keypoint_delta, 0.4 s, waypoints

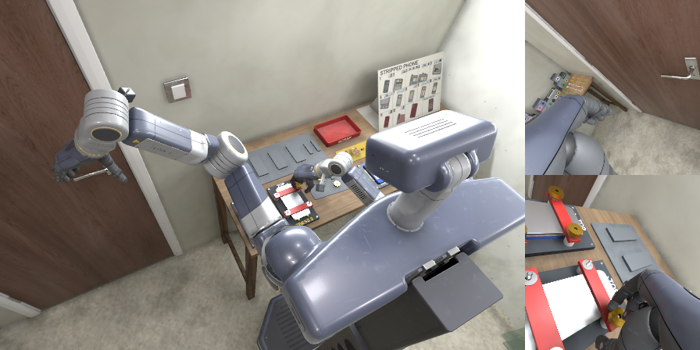R 194 1003 691, 0 100 -1, -88 0 47, 21, tips 15 20 124, 17 70 125, 6 43 74, -10 40 66, -22 39 60. L -349 553 407, 0 100 0, 98 0 -18, 96, tips 15 12 123, 21 -106 124, 4 -106 125, -13 -107 122, -28 -104 102. Base. Camera 1919, 3 80 60, 100 -4 0

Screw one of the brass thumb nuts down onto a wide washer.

R524500518503500499496500504t500500500i498508501m500500500l500500500 L501500500499500501499499500 B500500500
